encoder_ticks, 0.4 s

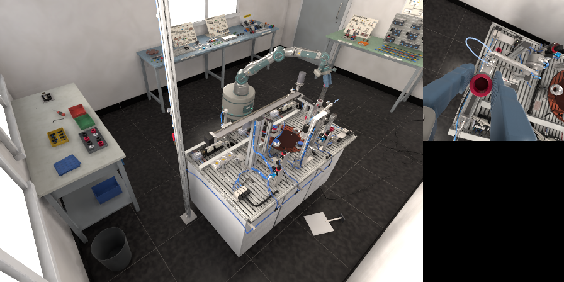R joints -34 43 50 -14 66 -147, 702 387 1177, 42 1 -91, 7 -100 2, 37. Torso joints 188. Base. Camera 1521 -1584 2240, -57 46 -68, 62 78 0
1660,2535,2618,1884,2803,376,37,188,0,0,2048

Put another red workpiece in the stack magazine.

1660,2535,2618,1884,2803,376,50,188,0,0,2048
